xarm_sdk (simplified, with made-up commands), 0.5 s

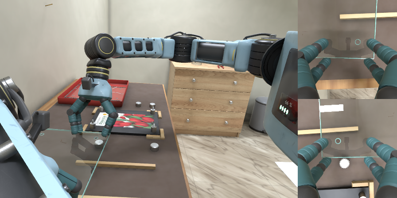R 534 -158 842, 2 41 -91, 100 -6 0, 60, tips 18 -38 131, 19 38 131, -19 38 131, -19 -38 131. L 549 84 843, -2 -40 -92, -100 5 0, 60, tips 19 38 131, 19 -38 131, -19 -38 131, -19 38 131. Base. Camera 407 322 1118, -3 -94 -35, -100 1 7
right.set_servo_cartesian([533.8, -158.4, 842.1, -179.9, -24.4, 86.5])
right.set_gripper_position(454)
right.move_thumb(18.4, -37.7, 130.9)
right.move_index(18.6, 38.1, 131.2)
right.move_middle(-18.6, 38.4, 131.3)
right.move_ring(-18.6, -37.5, 130.8)
left.set_servo_cartesian([549.2, 83.8, 842.7, -179.8, -23.8, -92.9])
left.set_gripper_position(455)
left.move_thumb(18.8, 38.1, 131.1)
left.move_index(18.6, -37.9, 131.2)
left.move_middle(-18.6, -37.8, 130.8)
left.move_ring(-18.6, 38.3, 130.8)
base.move(0.0, 0.0, 0.0)

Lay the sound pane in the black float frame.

right.set_servo_cartesian([518.2, -248.1, 843.6, -180.0, -25.1, 100.8])
right.move_thumb(18.4, -37.8, 130.9)
right.move_index(18.6, 38.5, 131.2)
right.move_middle(-18.6, 38.4, 130.9)
right.move_ring(-18.6, -38.3, 132.1)
left.set_servo_cartesian([474.1, -21.1, 844.5, -179.8, -25.0, -79.2])
left.set_gripper_position(458)
left.move_thumb(18.8, 38.3, 131.1)
left.move_index(18.6, -37.9, 131.1)
left.move_middle(-18.6, -37.4, 131.0)
left.move_ring(-18.6, 38.5, 131.2)
